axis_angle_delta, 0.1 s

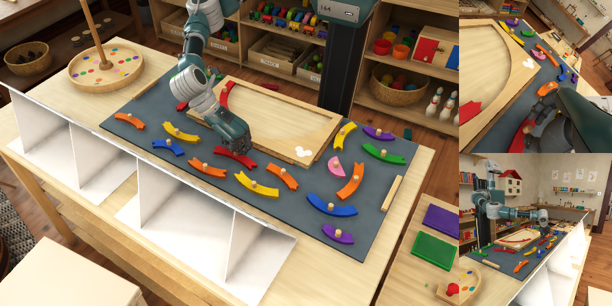R 623 -27 51, 0 0 -100, -17 98 0, 21, tips 15 29 124, 24 64 125, 6 65 125, -10 41 66, -21 39 59. Base. Camera 1186 395 780, -54 -42 -73, -57 82 -6

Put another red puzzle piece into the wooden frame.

position: 0.1 0.0 -1.3; rotation: 0.50 -0.26 -0.82 0.1; gripper: 1.7; thumb: 0.0 0.3 0.0; index: 0.0 -0.2 0.0; middle: 0.0 -0.2 0.0; ring: 0.0 0.0 0.0; little: 0.0 0.0 -0.1
base: 0.0 0.0 0.0
